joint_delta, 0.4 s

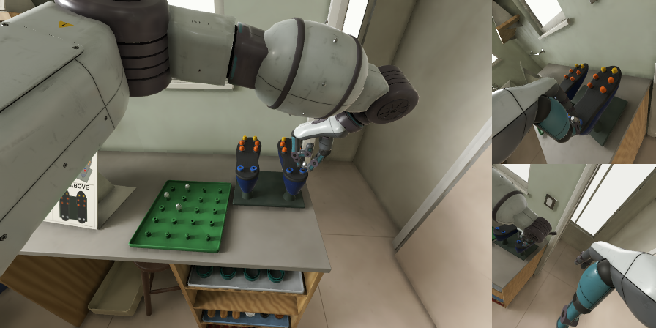R joints 105 82 -18 124 -84 109 -142, 469 -433 469, 0 0 -100, 100 0 0, 119, tips 21 -14 152, 30 130 154, 6 130 155. L joints 141 1 -106 88 89 -107 144, 706 -144 185, 1 2 -100, -46 -89 -2, 2, tips 22 -42 152, 24 -74 154, 9 -56 78. Torso joints 368. Base. Head 3 36. Camera 244 5 514, 81 4 -59, 5 -100 0

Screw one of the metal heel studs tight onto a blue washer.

R498501500501500498500500t500500500i500500500 L516493470502519530504498t503484495i503516494m500500500 T501 B500500500
